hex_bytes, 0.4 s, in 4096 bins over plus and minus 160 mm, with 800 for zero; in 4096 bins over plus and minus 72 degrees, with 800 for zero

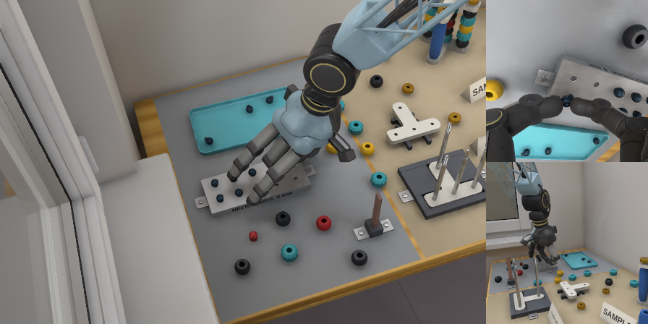R 21 900 708, -25 96 8, -80 -16 -58, 8, tips 0 -17 158, 30 110 168, 0 14 160, -30 110 168. Base. Camera 1715, -6 78 62, 100 8 0

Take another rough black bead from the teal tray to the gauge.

80F7F683B7FF80D7DEFFF800800800800800800800800800800800800800800800
